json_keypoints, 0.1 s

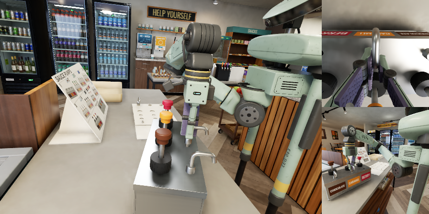R 512 242 171, 0 3 -100, 7 100 3, 7. Base. Camera 608 688 397, -2 -94 -34, -100 -1 8
{"arm": {"points": [512.2, 237.6, 291.1, 511.0, 227.9, 170.7, 512.9, 255.1, 171.6]}, "base": [0.0, 0.0, 0.000]}

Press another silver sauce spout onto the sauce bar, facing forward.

{"arm": {"points": [512.2, 237.4, 289.5, 511.2, 231.0, 169.3, 512.6, 251.3, 169.9]}}
